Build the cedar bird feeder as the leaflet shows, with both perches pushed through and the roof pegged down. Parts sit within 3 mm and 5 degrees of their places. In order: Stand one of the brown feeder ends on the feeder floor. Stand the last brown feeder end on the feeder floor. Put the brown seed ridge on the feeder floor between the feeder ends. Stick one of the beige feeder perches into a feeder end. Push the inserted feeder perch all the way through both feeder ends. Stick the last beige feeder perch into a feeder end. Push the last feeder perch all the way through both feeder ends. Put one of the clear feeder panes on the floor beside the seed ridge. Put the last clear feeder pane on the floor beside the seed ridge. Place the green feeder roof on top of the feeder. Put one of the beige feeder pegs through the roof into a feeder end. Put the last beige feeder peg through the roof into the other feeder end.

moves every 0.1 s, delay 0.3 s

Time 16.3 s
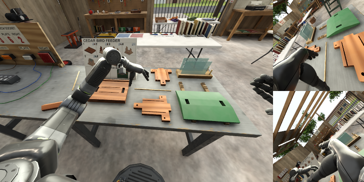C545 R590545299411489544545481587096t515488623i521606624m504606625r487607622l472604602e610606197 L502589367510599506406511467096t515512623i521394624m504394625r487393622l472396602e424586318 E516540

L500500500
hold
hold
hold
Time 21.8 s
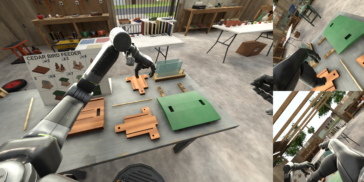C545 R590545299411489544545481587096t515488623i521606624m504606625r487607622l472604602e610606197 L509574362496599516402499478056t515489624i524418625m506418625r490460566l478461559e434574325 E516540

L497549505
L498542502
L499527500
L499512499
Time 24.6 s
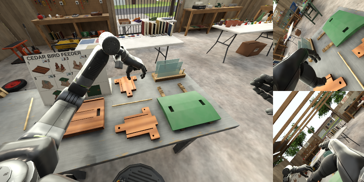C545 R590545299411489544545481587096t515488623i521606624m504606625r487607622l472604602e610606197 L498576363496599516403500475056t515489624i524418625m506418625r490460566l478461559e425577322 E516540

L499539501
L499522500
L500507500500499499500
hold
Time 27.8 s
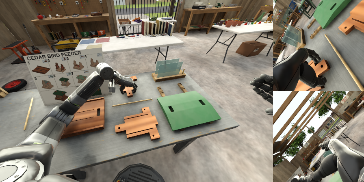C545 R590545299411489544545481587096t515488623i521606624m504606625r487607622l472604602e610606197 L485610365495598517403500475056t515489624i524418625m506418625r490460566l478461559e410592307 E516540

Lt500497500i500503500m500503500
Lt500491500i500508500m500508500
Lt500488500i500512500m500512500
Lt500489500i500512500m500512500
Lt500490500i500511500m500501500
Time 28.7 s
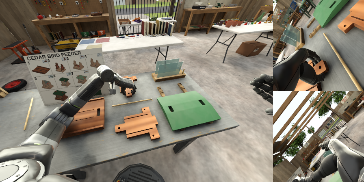C545 R590545299411489544545481587096t515488623i521606624m504606625r487607622l472604602e610606198 L485612365496598517404501474034t515478625i524429626m506429626r490460566l478461559e409593306 E516540

Lt501489498i499507499m500507498r500500497l501499497
Lm500508498r500500497
Ll500500498
Lr500500497l500500498
Lt500489498l500500498
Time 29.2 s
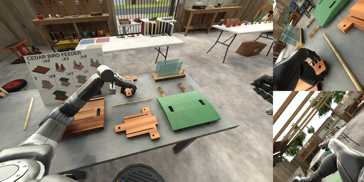C545 R590545299411489544545481587096t515488623i521606624m504606625r487607622l472604602e610606198 L485612365496599517403501474032t515475623i523428625m506428625r490460563l479461556e409593306 E516540

Lr500500497l500499498
L499498500499500500500
L499487501495500499500
L499474502489500497500r499499499l500499499
L499464502485500496500
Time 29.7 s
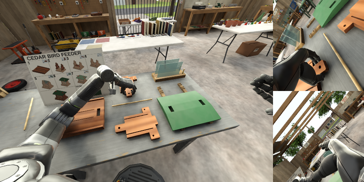C545 R590545299411489544545481587096t515488623i521606624m504606625r487607622l472604602e610606198 L485612365496599517403501474032t515476624i523429625m506429625r491460558l479460553e410593306 E516540

L500463501483500495500t501490498i500505499m500506499l500499499
L500462500483500495500t501488497i500506499m500507498r500499499
L499462499482500495500
L500465498482500496500r500499499
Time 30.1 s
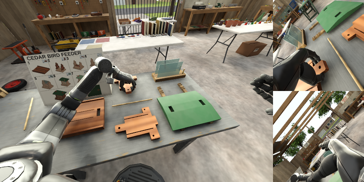C545 R590545299411489544545481587096t515488623i521606624m504606625r487607622l472604602e610606197 L485602365500600501403500474032t515476624i523430625m506429625r490459557l478459552e413589310 E516540

L500467497482501496500r500498499
L500468497483501495500
L500470496483500495500e509481511
L501474496482500495500e505480509
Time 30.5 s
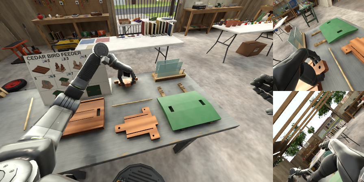C545 R590545299411489544545481587096t515488623i521606624m504606625r487607622l472604602e610606197 L485587363507597475403500474032t515476624i524430625m507429625r490458556l478458551e419582318 E516540

L500477496482500496500e502481506
L500480495483500496500e502484505
L500481495483500495500e501486504
L500482494482499495500e501489503
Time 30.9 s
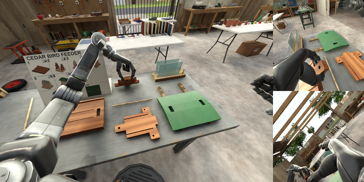C545 R590545299411489544545481587096t515488623i521606624m504606625r487607622l472604602e610606197 L486575361513587452403500474032t515476624i524430625m507429625r490457556l478458551e423574322 E516540

L501482494482499495500e504493503
L501483493482500495500
L502484492483500495500
L502485491482500496500
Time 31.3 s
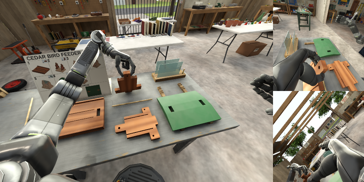C545 R590545299411489544545481587096t515488623i521606624m504606625r487607622l472604602e610606197 L486568358519571432403500474031t515476624i524430625m507429625r490457556l478458551e424568324 E516540

L502485490483500496500
L501486490484500496500
L501488492486500496500
L500493495491500497500
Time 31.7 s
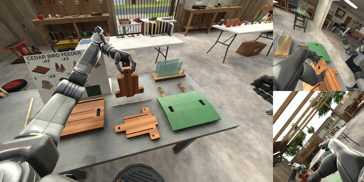C545 R590546299411489544545481587096t515488623i521606624m504606625r487607622l472604602e610606197 L488561355523550416404500474031t515476624i524430625m507429625r490457556l478458551e426568325 E516540

hold
hold
Lt502488498
L502498499
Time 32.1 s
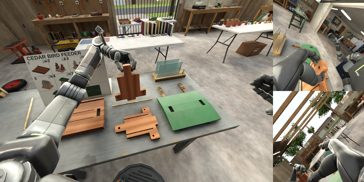C545 R590545299411489544545481587096t515488623i521606624m504606625r487607622l472604602e610606197 L488557352525535410404500474031t515476624i524430625m507429625r490457556l478458551e427571324 E516540

L513495502500498500500
L525492505500494501500
L531490506501489501500
L530490505501484501500
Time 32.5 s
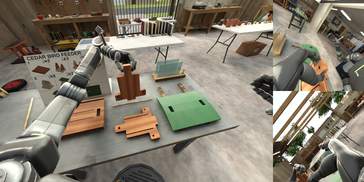C545 R590545299411489544545481587096t515488623i521606624m504606625r487607622l472604602e610606197 L489556352525535410404500473032t515476624i524430625m507430625r490457556l478458551e427571324 E516540

L527490505501482501500
L525491505501481501500
L526491505501481501500e490502497
L526491504501481502500
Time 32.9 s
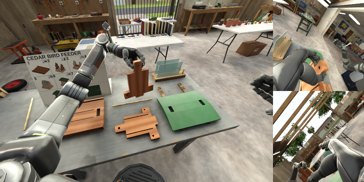C545 R590546299411489544545481587096t515488623i521606624m504606625r487607622l472604602e610606197 L502553355539536415409499458032t515476624i524430625m507430625r490457556l478458551e429571325 E516540

L527490504501481502500
L527491504501481501500
L527491504502481501500
L527491504502482501500
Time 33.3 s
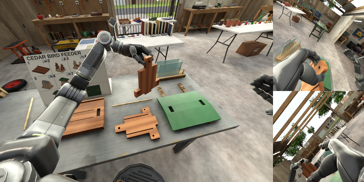C545 R590546299411489544545481587096t515488623i521606624m504606625r487607622l472604602e610606197 L514550358559538429423497436032t515476624i524430625m507430625r490457556l478458551e426572324 E516540

L527490504501482501500
L528491504501481502500
L528491504501481502500
L527491503501482501500
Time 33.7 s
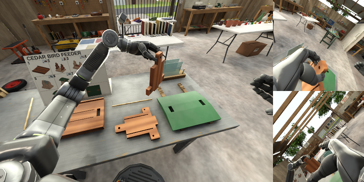C545 R590545299411489544545481587096t515488623i521606624m504606625r487607622l472604602e610606197 L526547361574541447442498418032t515476624i524430625m507430625r490457556l478458551e426571324 E516540

L525491503501483501500
L522492502501485501500
L512495501501491501500
L504497500500496500500
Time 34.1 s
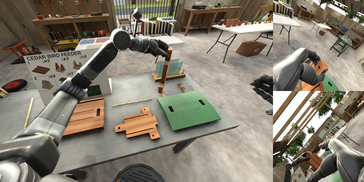C545 R590546299411489544545481587096t515488623i521606624m504606625r487607622l472604602e610606197 L538544363584543468465498406032t515476624i524430625m507430625r490457556l478458551e429567326 E516540

hold
hold
hold
hold
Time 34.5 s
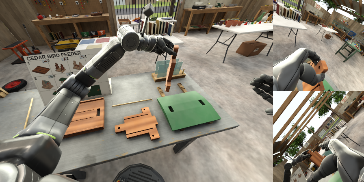C545 R590546299411489544545481587096t515488623i521606624m504606625r487607622l472604602e610606197 L543542365587544478476498403032t515476624i524430625m507430625r490457556l478458551e433564327 E516540

B497501503
B489503511
B477506524
B465509538
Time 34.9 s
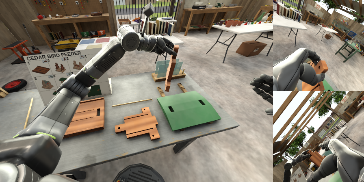C545 R590546299411489544545481587096t515488623i521606624m504606625r487607622l472604602e610606197 L543542364587544478476498403032t515476624i524430625m507430625r490457556l478458551e433564327 E516540

B454511549
Lt502487497m499506499 B445513557
B438514564
B435514567
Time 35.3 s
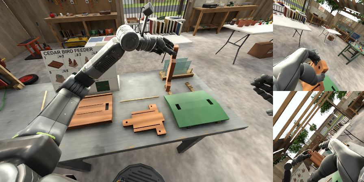C545 R589545298411489543545481587096t515488623i521606624m504606625r487607622l472604602e610606196 L542542364587544478476498403032t515476624i524430625m507430625r490457556l478458551e435564329 E516540

B434514569
B435514568
B439514564
B446513556
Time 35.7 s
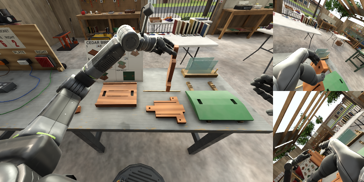C545 R590545299411489543545481587096t515488623i521606624m504606625r487607622l472604602e611606197 L543542364587544478476498403031t515476624i524430625m506430625r490457556l478458551e438564332 E516540

B455511548
B465508537
B477505524
L502501503 B490503511
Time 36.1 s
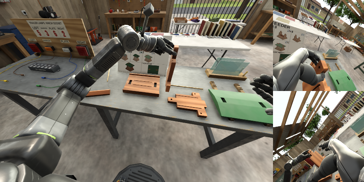C545 R590545299411489543545481587096t515488623i521606624m504606625r487607622l472604602e612606198 L543542365587544478476498403031t516476624i524430625m506430625r490457556l478458551e437564331 E516540

hold
hold
hold
hold
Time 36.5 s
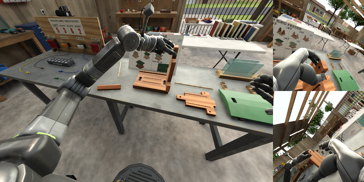C545 R590545299411489544545481587096t515488623i521606624m504606625r487607622l472604602e611606199 L543542365587544478476498403031t516476624i524430625m506430625r490457556l478458551e434564329 E516540

hold
L501503511
L504509526
L507516538t500487497
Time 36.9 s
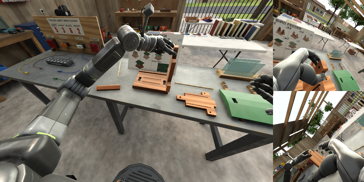C545 R590546299411489544545481587096t515488623i521606624m504606625r487607622l472604602e610606197 L543542365587544478476498403031t516476624i524430625m506430625r490457556l478458551e433564327 E516540

L507518543
L507522542
L506523537
L504523525
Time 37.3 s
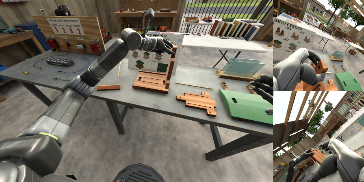C545 R590546299411489544545481587096t515488623i521606624m504606625r487607622l472604602e610606197 L545546374587544477476498403031t516476624i524430625m506430625r490457556l478458551e437565328 E516540

L501521515
L499513506
L499505502
L499499499
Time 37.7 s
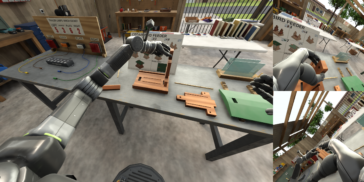C545 R590546299411489544545481587096t515488623i521606624m504606625r487607622l472604602e610606197 L548556389587544477476498403031t515476624i524430625m506430625r490457556l478458551e446567328 E516540

hold
L499499499
L500503499502500500500
L501507498502500501500
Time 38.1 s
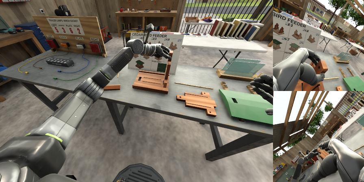C545 R590545299411489544545481587096t515488623i521606624m504606625r487607622l472604602e610606197 L548560390587544478476498403031t515476624i524430625m506430625r490457556l478458551e447569327 E516540

L501507498
L500504498
L499503499
L498503499
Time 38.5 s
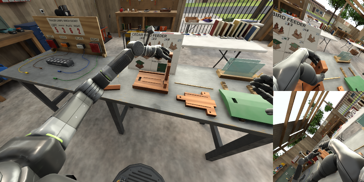C545 R590546299411489544545481587096t515488623i521606624m504606625r487607622l472604602e610606197 L549562390586546478476499403031t515476624i524430625m506430625r490457556l478458551e447570327 E516540

hold
hold
hold
L499498500500500501500
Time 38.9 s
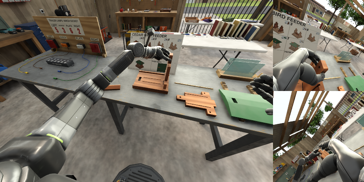C545 R590546299411489544545481587096t515488623i521606624m504606625r487607622l472604602e610606197 L549563390587545479476500403031t515476624i524430625m506430625r490457556l478458551e447570327 E516540

L499494500
L499494500500500501500
hold
hold
hold
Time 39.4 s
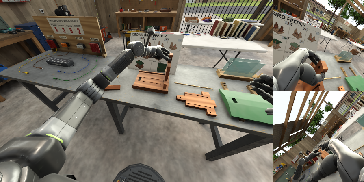C545 R590546299411489544545481587096t515488623i521606624m504606625r487607622l472604602e610606197 L549563390586546479476499403031t515476624i524430625m506430625r490457556l478458551e447570327 E516540

hold
hold
hold
L498498499
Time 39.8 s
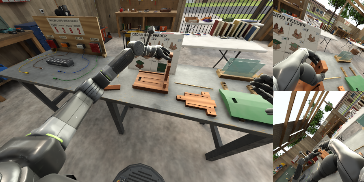C545 R590545299411489544545481587096t515488623i521606624m504606625r487607622l472604602e610606197 L549562390586547479476499403031t515476624i524430625m506430625r490457556l478458551e447569327 E516540

hold
hold
hold
hold
L499499499501500499500
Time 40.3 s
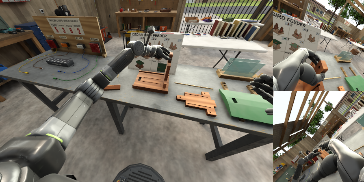C545 R590546299411489544545481587096t515488623i521606624m504606625r487607622l472604602e610606197 L548562390586547479476499403031t515476624i524430625m506430625r490457556l478458551e447569327 E516540

L499501499e498500500
L498503499
L498503499
L499503499
hold
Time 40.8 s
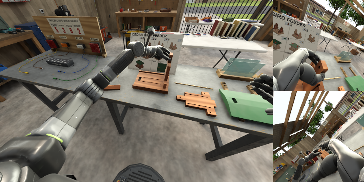C545 R590546299411489544545481587096t515488623i521606624m504606625r487607622l472604602e610606197 L549563390586546479476500403031t515476624i524430625m506430625r490457556l478458551e446570327 E516540

hold
hold
L498502499
L498505499
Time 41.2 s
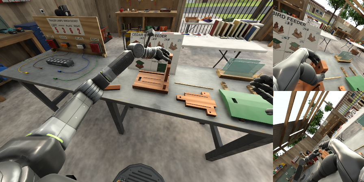C545 R590546299411489544545481587096t515488623i521606624m504606625r487607622l472604602e610606197 L549564390586546479476500403031t515476624i524430625m506430625r490457556l478458551e446570327 E516540

L498507499
L498506499
L498504500
hold
L499500499499501500500
